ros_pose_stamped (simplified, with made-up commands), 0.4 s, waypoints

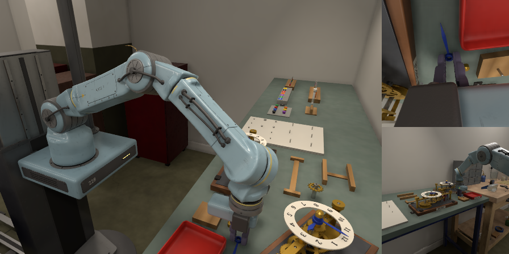R 715 -123 13, 0 -1 -100, -100 1 0, 14. Base. Camera 781 -530 461, -39 83 -41, 91 42 0
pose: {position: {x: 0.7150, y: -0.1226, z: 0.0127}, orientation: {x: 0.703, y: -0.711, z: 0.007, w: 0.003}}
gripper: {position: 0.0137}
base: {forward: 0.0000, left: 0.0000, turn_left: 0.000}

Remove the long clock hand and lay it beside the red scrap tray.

pose: {position: {x: 0.7150, y: -0.1225, z: 0.0117}, orientation: {x: 0.703, y: -0.711, z: 0.007, w: 0.003}}
gripper: {position: 0.0289}
